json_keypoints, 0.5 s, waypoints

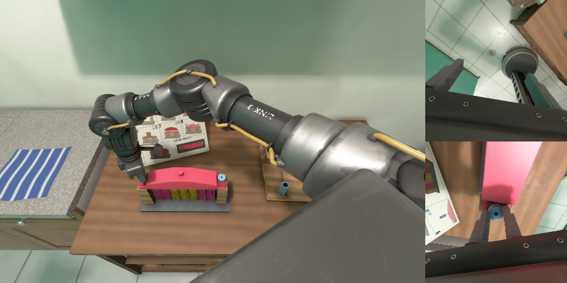R 559 -5 188, 0 0 -100, -99 11 0, 24. L 420 473 477, 0 0 -100, 0 -100 0, 110. Base. Head -30 50. Camera 117 -38 808, 56 -32 -77, -50 -87 0
{"right": {"points": [558.6, -4.5, 308.1, 581.0, -7.2, 188.2, 537.0, -2.4, 188.0]}, "left": {"points": [419.7, 473.4, 597.4, 419.6, 408.3, 477.5, 419.6, 538.3, 477.3]}, "base": [0.0, 0.0, 0.000], "head": [-0.523, 0.872]}

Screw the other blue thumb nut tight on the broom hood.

{"right": {"points": [559.3, -4.1, 307.8, 563.1, -13.9, 187.9, 555.2, 4.7, 187.8]}, "left": {"points": [419.8, 473.6, 597.6, 419.8, 408.4, 477.7, 419.7, 538.4, 477.5]}, "base": [-0.1, 0.0, 0.000]}
